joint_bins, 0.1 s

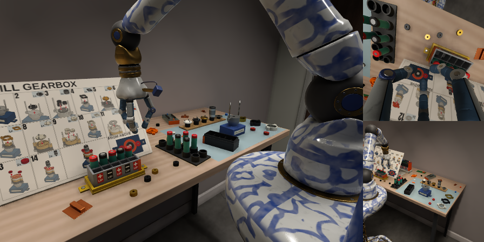R joints -36 29 -1 97 -4 55 -51, 456 261 137, 2 -7 -100, 2 100 -7, 31, tips 0 -24 146, 20 12 146, -20 12 147. Torso joints 592. Base. Camera -84 436 332, 81 -50 -30, -52 -85 2

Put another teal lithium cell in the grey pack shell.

131 126 122 131 124 129 134 56 128 128 128 128 128 128 128 128 128 128 128 128 128
